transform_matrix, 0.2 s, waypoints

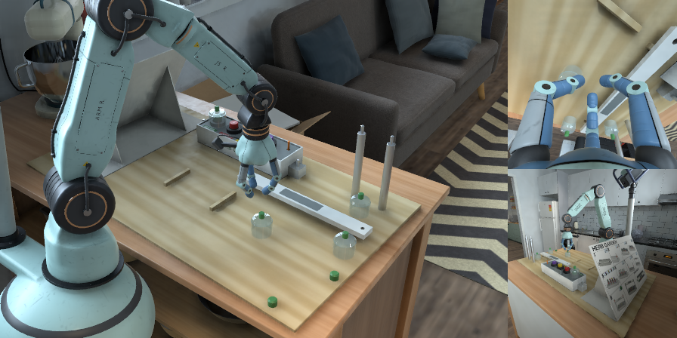R 348 -159 103, 2 1 -100, 100 -7 2, 27, tips 0 -22 146, 18 11 146, -19 11 147. Base. Camera -557 -840 889, 67 51 -54, 60 -80 0
matrix: 0.067 0.998 0.019 0.348 0.998 -0.067 0.011 -0.159 0.012 0.018 -1.000 0.103; gripper: 0.027; thumb: 0.000 -0.022 0.146; index: 0.018 0.011 0.146; middle: -0.019 0.011 0.147
base: 0.000 0.000 0.000

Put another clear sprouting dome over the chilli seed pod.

matrix: 0.067 0.998 0.013 0.323 0.998 -0.067 0.003 -0.192 0.003 0.013 -1.000 0.094; middle: -0.018 0.010 0.146
